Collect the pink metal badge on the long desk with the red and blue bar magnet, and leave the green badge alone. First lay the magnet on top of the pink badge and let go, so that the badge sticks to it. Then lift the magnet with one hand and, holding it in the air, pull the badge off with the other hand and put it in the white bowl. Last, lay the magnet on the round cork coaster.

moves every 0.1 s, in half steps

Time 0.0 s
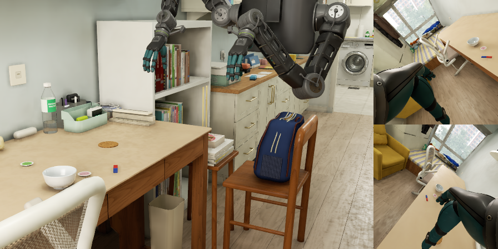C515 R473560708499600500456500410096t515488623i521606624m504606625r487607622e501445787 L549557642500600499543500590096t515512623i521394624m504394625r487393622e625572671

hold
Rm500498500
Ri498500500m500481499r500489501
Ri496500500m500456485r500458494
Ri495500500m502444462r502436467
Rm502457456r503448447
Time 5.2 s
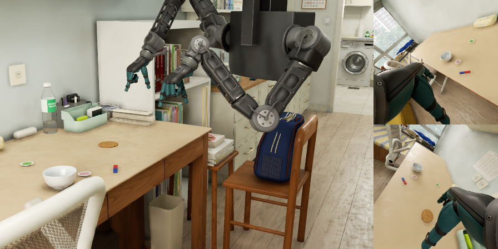C515 R449585722500600501423500436072t515488623i516605624m506544574r490540566e506469784 L492582631500600499576500565072t515512623i516395624m506456574r490460566e574595627

R500540500e503540498 L500542500e500542500
R500542500e502542499 L500542500e500542500
R502542499e502542499 L500540500e500542500
R500544500e500544500 L500542500e500542500
R500542500e502542499 L500542500e500542500
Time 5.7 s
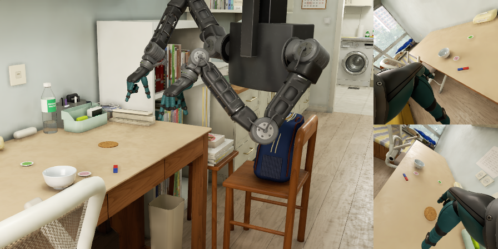C515 R449596722500600501423500436072t515488623i516605624m506544574r490540566e506480784 L492594631500600499576500565072t515512623i516395624m506456574r490460566e574607627

R500536500e506536494 L500538500e497540499
R500524500e511524488 L500526500e492532498
R500512500e508510490 Le494518499
L500502500
hold
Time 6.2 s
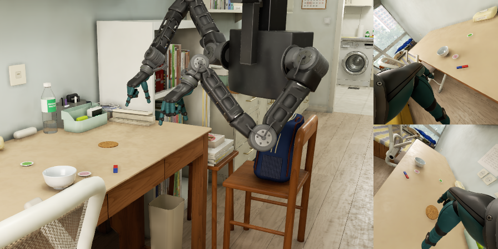C515 R449601722500600501423500436072t515488623i516605624m506544574r490540566e507485782 L492598631500600499576500565072t515512623i516395624m506456574r490460566e573613627

hold
hold
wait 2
R496500498
R493502497499500503500
R488502496498500504500
